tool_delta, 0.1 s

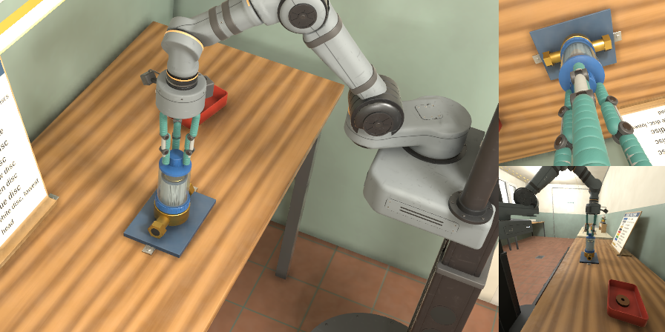R -17 1193 1345, 0 100 0, 10 0 -100, 34. Camera 1394, 8 67 74, 99 -12 0

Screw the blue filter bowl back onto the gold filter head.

R499501500500500502493
